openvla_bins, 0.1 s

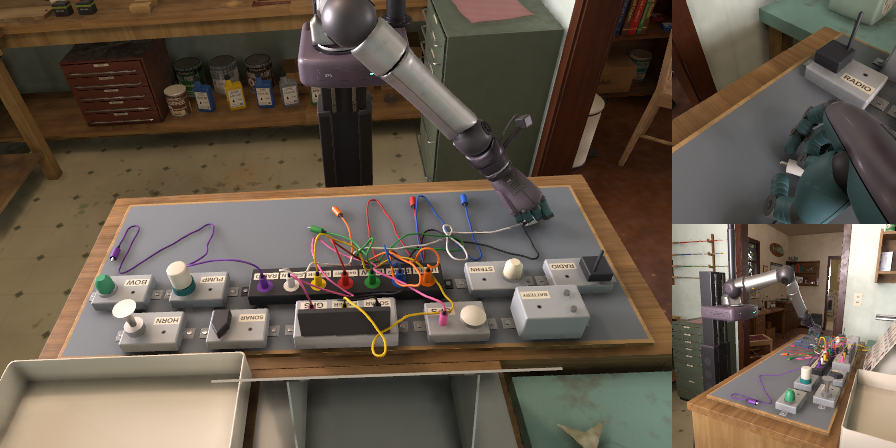R 449 -32 1122, 51 42 75, 42 64 -65, 12, tips 18 28 106, 18 66 108, 6 44 74, -10 40 66, -21 39 59. Base. Camera 1708, -6 -73 -68

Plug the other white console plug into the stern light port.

126 131 127 126 128 127 32 128 128 128 128 128 128 128 128 128 128 128 128 128 128 128 128 128 128
